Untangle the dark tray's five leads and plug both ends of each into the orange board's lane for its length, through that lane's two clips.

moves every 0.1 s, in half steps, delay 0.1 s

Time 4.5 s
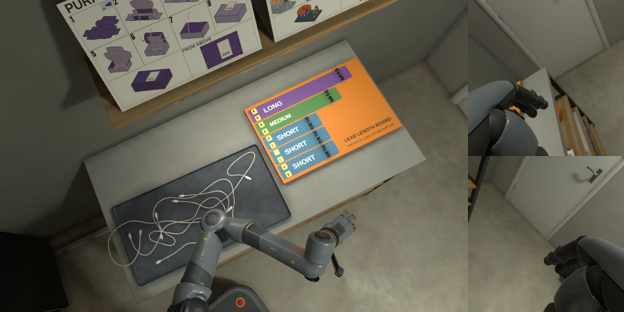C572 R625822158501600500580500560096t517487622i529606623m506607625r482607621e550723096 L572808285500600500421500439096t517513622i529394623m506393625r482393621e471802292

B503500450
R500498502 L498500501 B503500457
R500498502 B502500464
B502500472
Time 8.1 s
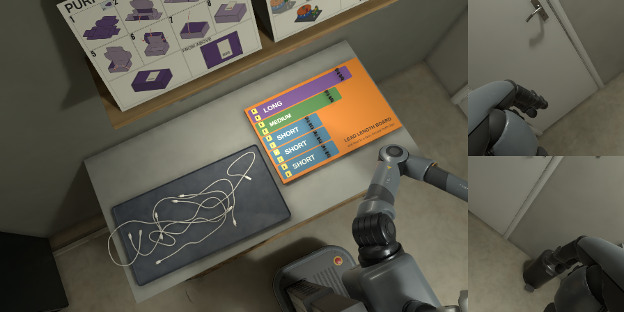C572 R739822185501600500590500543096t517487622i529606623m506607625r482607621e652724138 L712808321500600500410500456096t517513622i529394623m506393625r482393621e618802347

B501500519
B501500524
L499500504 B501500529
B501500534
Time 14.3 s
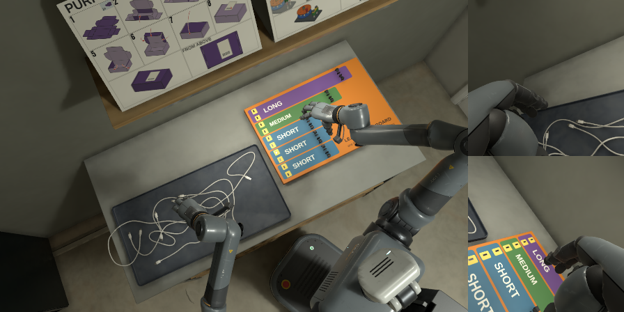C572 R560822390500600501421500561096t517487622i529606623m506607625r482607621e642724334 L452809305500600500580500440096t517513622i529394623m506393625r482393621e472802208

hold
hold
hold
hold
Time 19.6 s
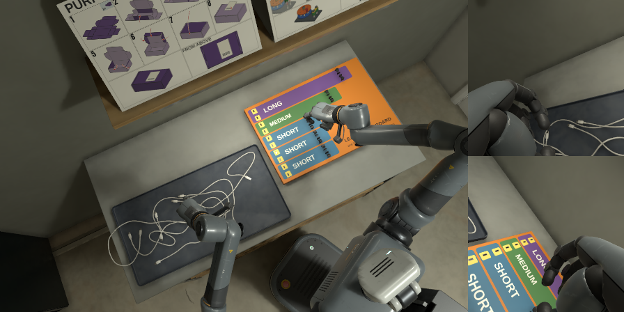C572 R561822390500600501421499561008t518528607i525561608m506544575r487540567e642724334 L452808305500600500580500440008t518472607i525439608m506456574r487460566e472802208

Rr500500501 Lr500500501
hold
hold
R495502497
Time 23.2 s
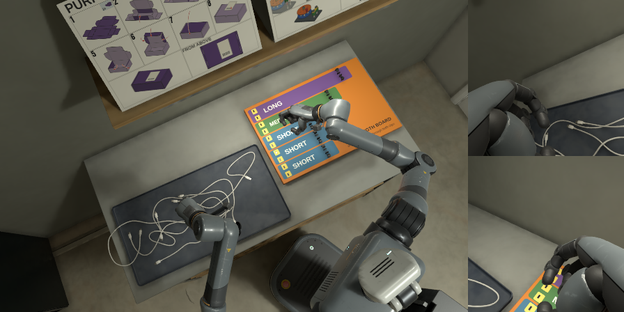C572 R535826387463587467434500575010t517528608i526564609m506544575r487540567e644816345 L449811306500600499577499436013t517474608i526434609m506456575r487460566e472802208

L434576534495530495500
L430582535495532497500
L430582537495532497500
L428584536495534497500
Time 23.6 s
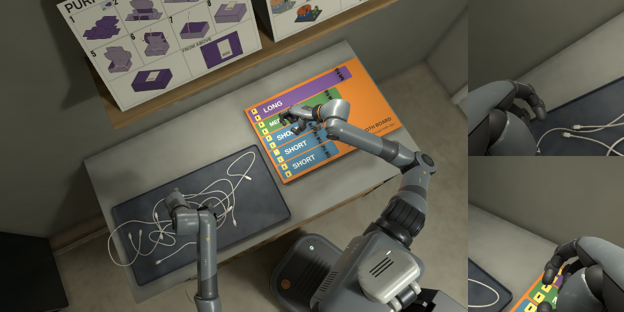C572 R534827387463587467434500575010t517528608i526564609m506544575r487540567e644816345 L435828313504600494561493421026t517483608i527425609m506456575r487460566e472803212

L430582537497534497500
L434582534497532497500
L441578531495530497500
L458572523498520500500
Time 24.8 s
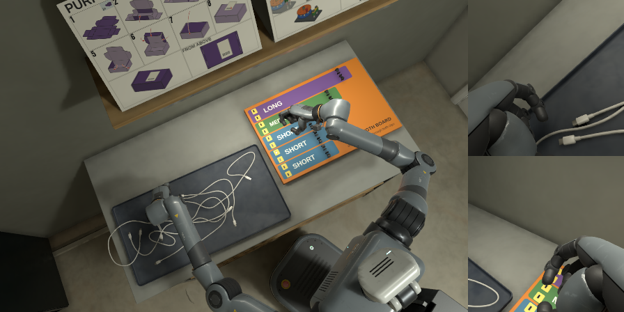C572 R535827388463587467434500575010t517528608i526564609m506544575r487540567e644816345 L416862323505599487534486407026t517483608i527425609m506456575r487460566e478801239

L502534499
L502534500
L500524500
L500512500
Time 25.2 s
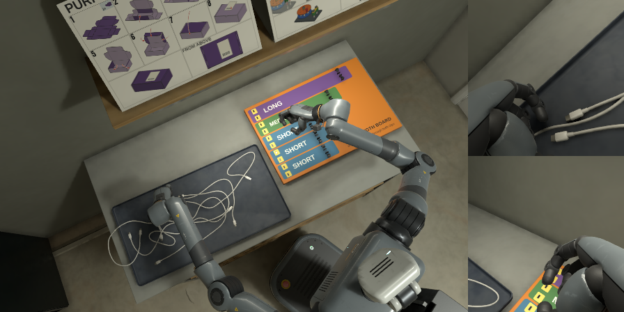C572 R534827387463587467434500575010t517528608i526564609m506544575r487540567e644816345 L416868323505599487534486407026t517483608i527425609m506456575r487460566e479803241

hold
hold
hold
L505500489
L513502478
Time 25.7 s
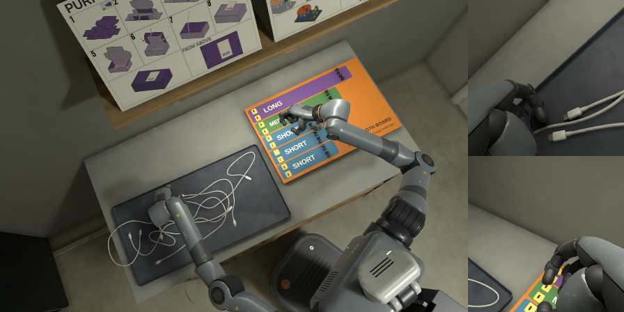C572 R535827387463587467434500575010t517528608i526564609m506544575r487540567e644816345 L416869323504599487534486407026t517483608i527425609m506456575r487460566e480803241

L520502470
L522500468
L524500467e490516440
L526500469
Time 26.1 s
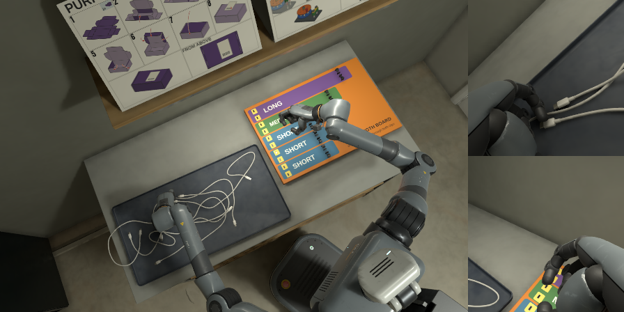C572 R535827387463587467434500575010t517528608i526564609m506544575r487540567e644816345 L420869317504599487534486407026t517483608i527425609m506456575r487460566e478808230

L528500470
L530500470500500498500
L529500472
L526500475
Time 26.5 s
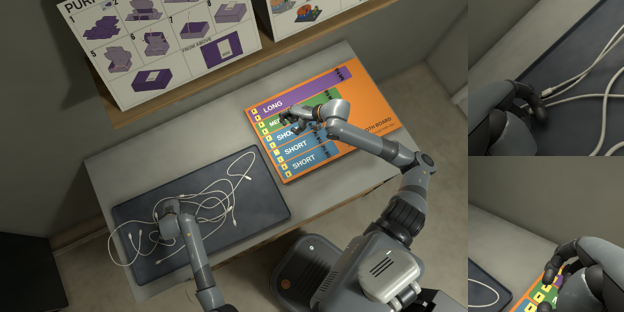C572 R535827387463587466434500575010t517528608i526564609m506544575r487540567e644816345 L426869310504599487534486407026t517483608i527425609m506456575r487460566e477811217

L516500485
hold
hold
hold
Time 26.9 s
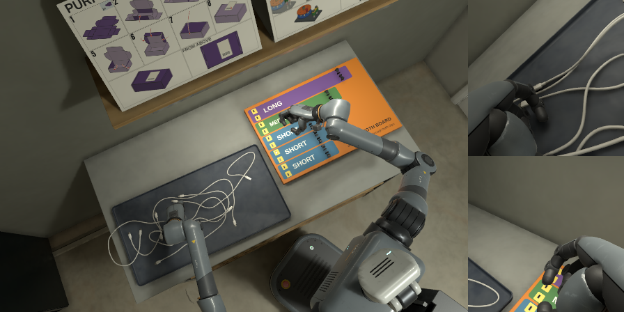C572 R535826387463587467434500575010t517528608i526564609m506544575r487540567e644816345 L429869307504599487534486407026t517483608i527425609m506456575r487460566e477813212

hold
L496486509t500497500i500503500
L491474520504500501500t500492500i499508500
R500500500 L488472532508500500500i500503500m500500499
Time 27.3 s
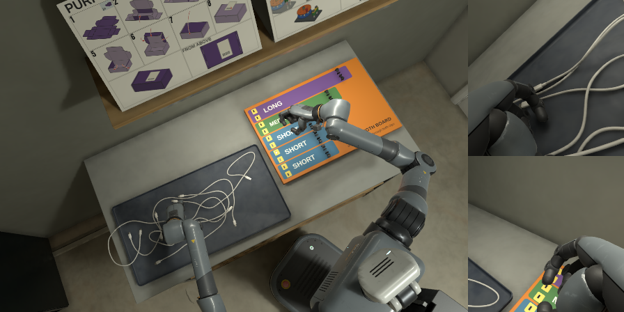C572 R535827387463587467434500575010t517528608i526564609m506544575r487540567e644816345 L429868308505599487534486407025t517483608i527425609m506456575r487460566e477812213

L487478538511502498500t500489497i499509496m500500497r500500498
L486478540513502499500t499500500i500503500m500500499r500500501
L486480540512500501500t500501500i500504501m500500501r500500501
L486482542510500500500t500502501i500502502r500500501
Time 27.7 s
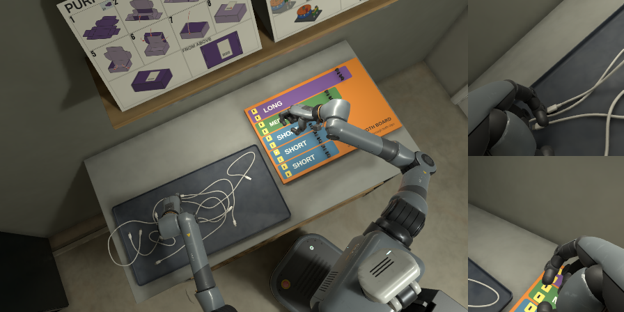C572 R535827387463587467434500575010t517528608i526564609m506544575r487540567e644816345 L426863316505600494533493406011t517472606i526434607m506456573r487460566e477811219

L485486544508500500500t500498501m500500501
L488492540506500501500t501498500i500503499
L491496537t501488496i499511495m500500497r500500498
L495498521t500499500i500500501m500500499r500501500
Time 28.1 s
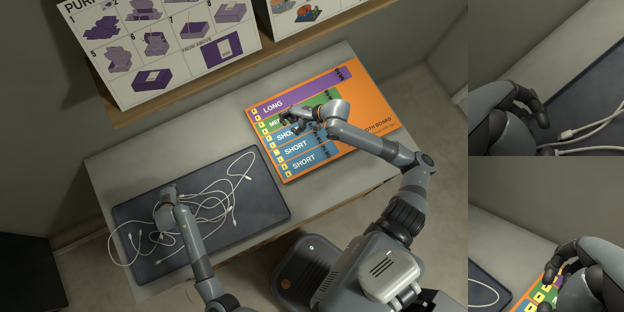C572 R535827387463587467434500575010t517528608i526564609m506544575r487540567e644816345 L423860325505600500533499405011t517474608i526436609m506456575r487460567e477808228

L499500506t500496499i500502500r500500499
Lt499504502i500494503m500500502r500500501
hold
L499502498498500500500t500504501i501495501m500500501
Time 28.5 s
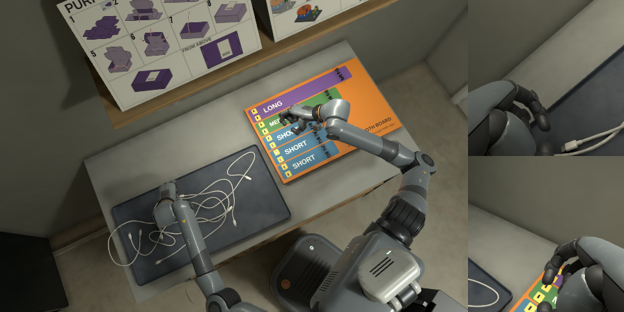C572 R535827387463587467434500575010t517528608i526564609m506544575r487540567e644816345 L423860328505600501533499405005t518469607i525439608m506456574r487460566e478807231

L486514489490500500500t500509501i501491500
L476524480484500500500t500512501i501489500
L474530479484498500500i501491500
L476532482485498501500t500505499
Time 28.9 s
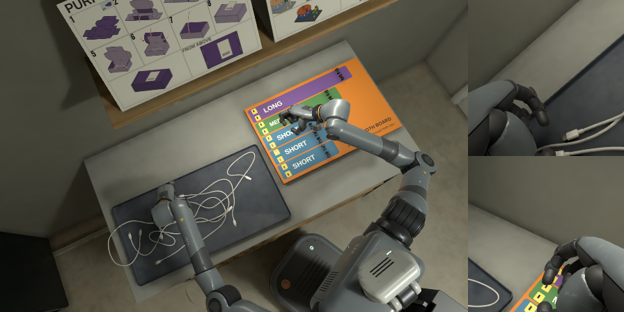C572 R535827387463587467434500575010t517528608i526564609m506544575r487540567e644816345 L420863325505600494533493406018t517478608i526430609m506456575r487460567e478805234

L484532490
L493530496496500501500
L498518500
hold
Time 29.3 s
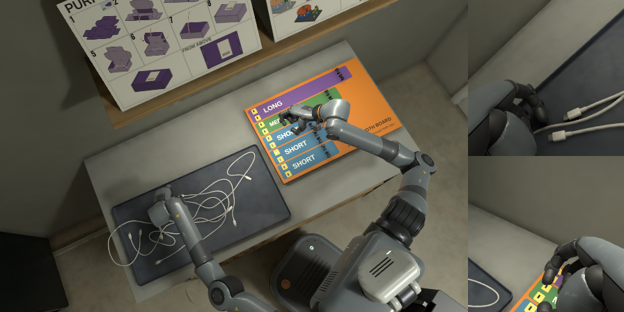C572 R535827387463587467434500575010t517528608i526564609m506544575r487540567e644816345 L416870323505599487533486407025t517482607i527425609m506456575r487460567e480803242

hold
hold
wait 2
L500502500
hold
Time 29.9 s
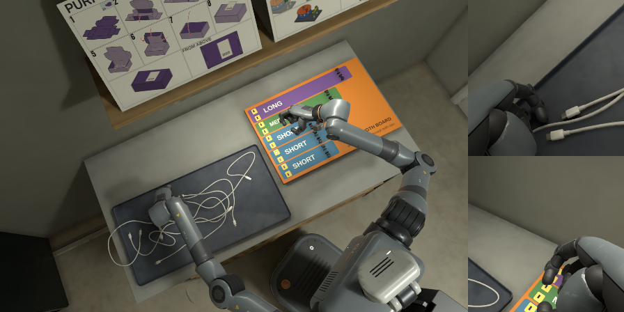C572 R535827387463587467434500575010t517528608i526564609m506544575r487540567e644816345 L416871323505599487533486407025t517482607i527425609m506456575r487460567e480803242

L500502500
hold
hold
L500500500
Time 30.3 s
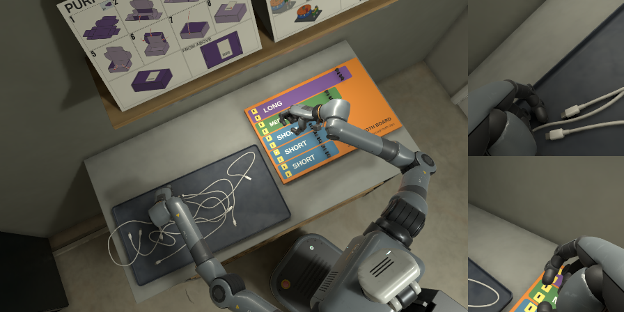C572 R535827387463587467434500575010t517528608i526564609m506544575r487540567e644816345 L416871323505599487534486407025t517482607i527425609m506456575r487460567e481803243

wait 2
L507500489502502500500
L514500477
L518502465
L521500464
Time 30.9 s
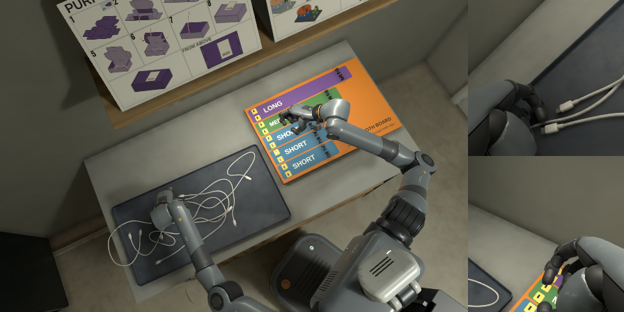C572 R535827388463587466434500575010t517528608i526564609m506544575r487540567e644816345 L418871320504599487533487406025t517482607i527425609m506456575r487460567e479806237

L524500467
L528502470
L530502470
L529500472
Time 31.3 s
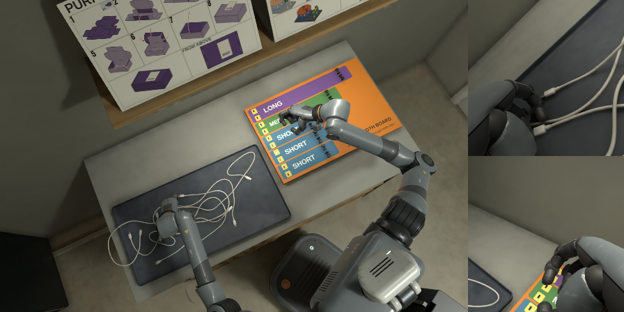C572 R535827387463587466434500575010t517528608i526564609m506544575r487540567e644816345 L424871312504599487533487406026t517483607i527425609m506456575r487460567e478811223

L527500472
L524500475
L515502487
L505502497
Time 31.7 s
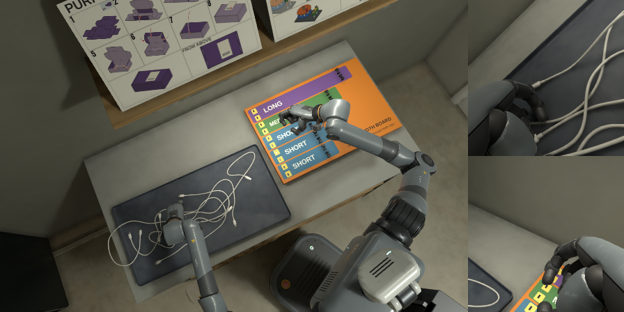C572 R535826387463587467434500575010t517528608i526564609m506544575r487540567e644816345 L429871307504599487533487407026t517483607i527425609m506456575r487460567e478814213

hold
L500500500
L500498502t500498500i500503500
L496486509500500498500t500492500i499508500
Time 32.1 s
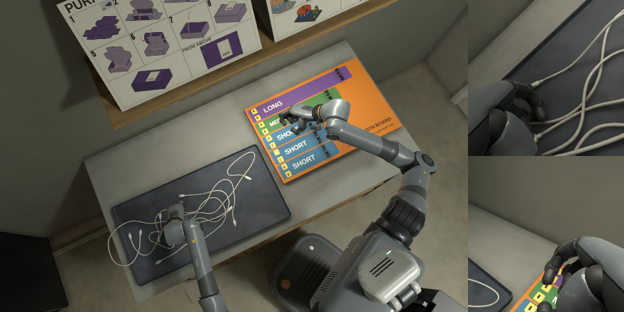C572 R535827387463587467434500575010t517528608i526564609m506544575r487540567e644816345 L429871307504599487533487406025t517482607i527425609m506456575r487460567e478815213

L491474520502500499500t500493501i500503500
L489472530508500500500t501493499i500506498m500500498r500500499
L487476536510500500500t500502500i500502500m500500499r500500501
L484478539512500501500t500501500i500504500m500500501r500500501
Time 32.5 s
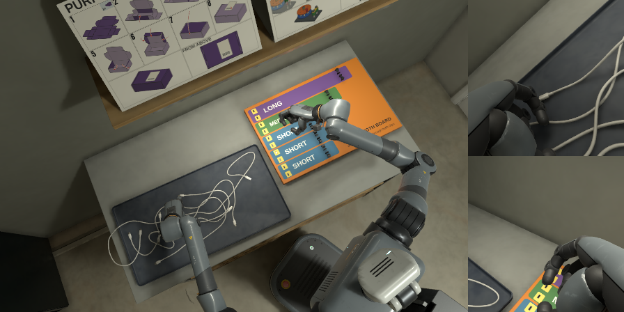C572 R535827387463587467434500575010t517528608i526564609m506544575r487540567e644816345 L428867312505599491533490406015t518475607i526431608m506456574r487460566e478813216

L484476541512500501500t500500501i500504501m500500501
L486482542510500500500t500497500
L487486544510500500500t500496500r500500499
L488492540t500493498i499506498m500500499
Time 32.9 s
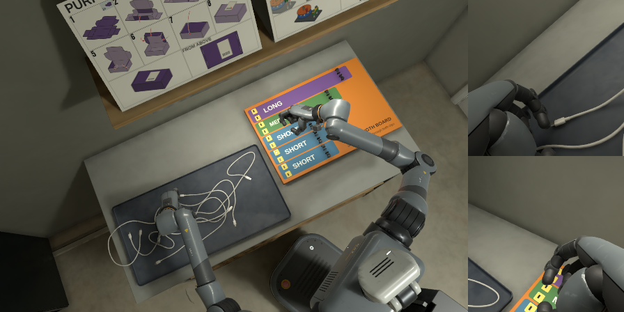C572 R535827387463587467434500575010t517528608i526564609m506544575r487540567e644816345 L424862322505600499533498405012t517475608i526436609m506456575r487460567e478811223

L490496535t502485495i499514493m500500497r500500497
L495498521t500499500i500499500m500501500r500500501
Lm500500501r500500501
Li501491504
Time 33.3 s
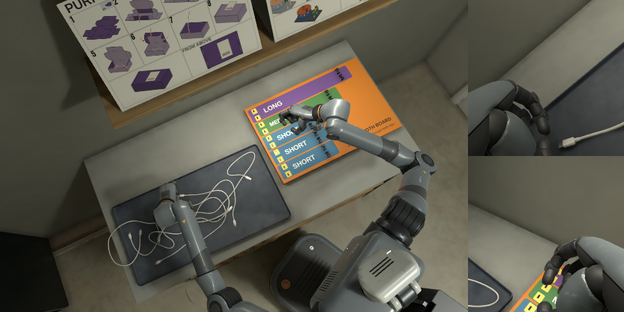C572 R535827388463587467434500575010t517528608i526564609m506544575r487540567e644816345 L423862328505600501533499405000t518466606i525442606m506457574r487460566e478808231

hold
hold
hold
L507516506498500508500
L512530509496500516500
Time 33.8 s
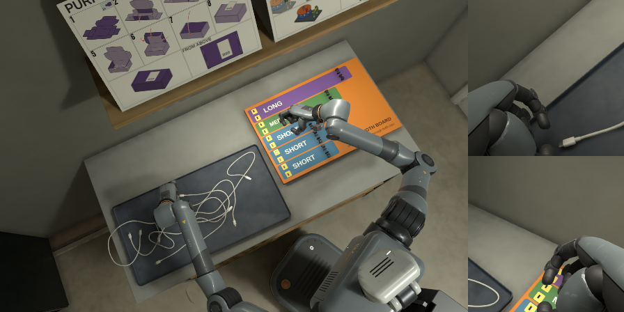C572 R535827387463587467434500575010t517528608i526564609m506544575r487540567e644816345 L423862328505600501533499406009t517471607i526436609m506456575r487460567e478808231

L515534508496502516500
L511532507497502514500
L503530503498500508500
L500526500
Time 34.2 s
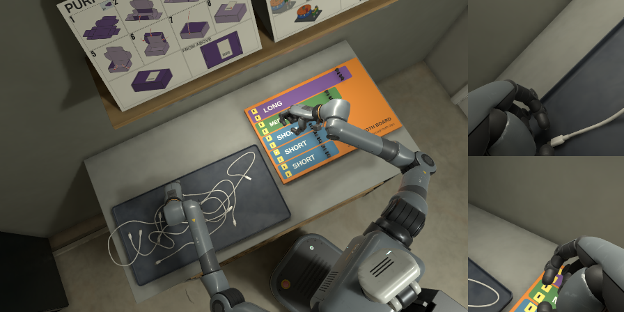C572 R535827387463587467434500575010t517528608i526564609m506544575r487540567e644816345 L425868329494600498532500405009t517471607i526436609m506456575r487460567e480812231

L499516498
hold
L500500500
hold
